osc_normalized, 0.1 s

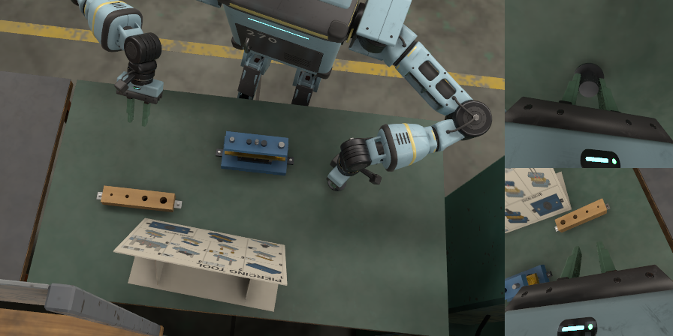R 464 -280 1069, 57 6 -82, 9 -100 -1, 30. L 361 305 900, 0 0 -100, 92 -39 0, 32. Base. Camera 946 157 2349, -34 -7 -94, -35 94 5

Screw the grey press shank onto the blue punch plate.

[0.000, 0.000, 0.000, 0.000, 0.000, 0.000, 0.46, 0.003, -0.082, 0.113, 0.007, -0.001, -0.025, 1.00, 0.000, 0.000, 0.000]
